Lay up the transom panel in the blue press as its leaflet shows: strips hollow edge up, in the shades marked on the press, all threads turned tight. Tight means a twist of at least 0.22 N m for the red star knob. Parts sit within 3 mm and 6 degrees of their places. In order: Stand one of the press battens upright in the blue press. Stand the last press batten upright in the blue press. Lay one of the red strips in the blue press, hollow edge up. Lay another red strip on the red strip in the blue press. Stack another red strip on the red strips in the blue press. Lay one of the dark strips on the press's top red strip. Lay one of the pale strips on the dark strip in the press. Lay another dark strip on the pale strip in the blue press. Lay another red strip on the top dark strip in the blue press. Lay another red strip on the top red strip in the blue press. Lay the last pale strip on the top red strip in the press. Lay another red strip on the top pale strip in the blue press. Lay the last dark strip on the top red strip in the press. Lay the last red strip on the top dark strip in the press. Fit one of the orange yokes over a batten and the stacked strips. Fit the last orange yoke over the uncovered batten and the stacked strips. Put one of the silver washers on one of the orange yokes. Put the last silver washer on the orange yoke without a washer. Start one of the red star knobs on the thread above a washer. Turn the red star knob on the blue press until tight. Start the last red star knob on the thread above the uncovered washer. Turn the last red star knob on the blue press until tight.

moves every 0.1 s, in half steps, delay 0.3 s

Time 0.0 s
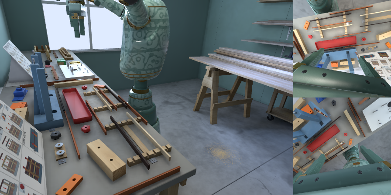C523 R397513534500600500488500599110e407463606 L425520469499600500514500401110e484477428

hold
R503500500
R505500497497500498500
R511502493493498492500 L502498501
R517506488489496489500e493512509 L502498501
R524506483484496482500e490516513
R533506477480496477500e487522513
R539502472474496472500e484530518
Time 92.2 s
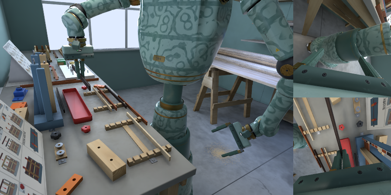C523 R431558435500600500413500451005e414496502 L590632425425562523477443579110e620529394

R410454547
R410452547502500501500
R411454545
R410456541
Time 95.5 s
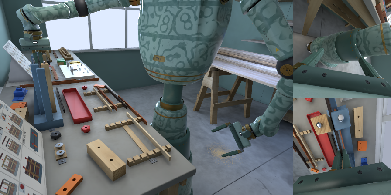C523 R379559457501600501413501451005e413488519 L590632425425562523477443579110e620529394

R500588500
R500574500e509528476
R500550500
R500530500
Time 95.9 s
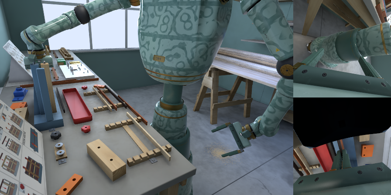C523 R379579457501600501413501451005e415497514 L590632425425562523477443579110e620529394

R500516500
R500508500
R500502500502500501500
hold
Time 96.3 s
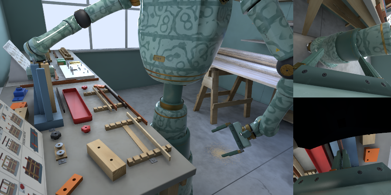C523 R379589457500600501413501451005e416502510 L590632425425562523477443579110e620529394

hold
R500500500500500500500
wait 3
R500500500500500500513
hold
hold
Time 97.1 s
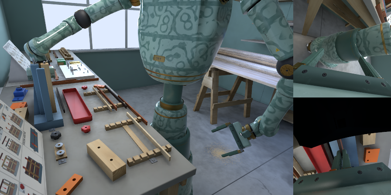C523 R379589457500600500413500451005e417502510 L590632425425562523477443579110e620529394

hold
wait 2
R500496500
R502490501
R505474504
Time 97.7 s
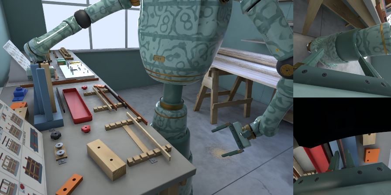C523 R379589457500600500413500451018e417502510 L590632425425562523477443579110e620529394

R512460507500500500522
R534458519
R558466530
R577476538
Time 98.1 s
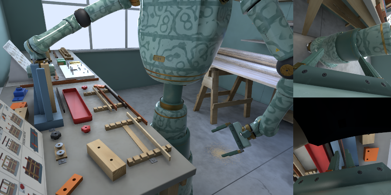C523 R380586458500600500413500451018e416501511 L590632425425562523477443579110e620529394

R588482536
R591492513
R594498487
R592502463
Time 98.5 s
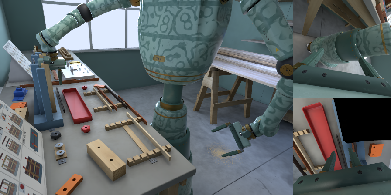C523 R393579464499600501413500451040e416494523 L590632425425562523477443579110e620529394

R592504450
R594504444
R594504444
R592506445
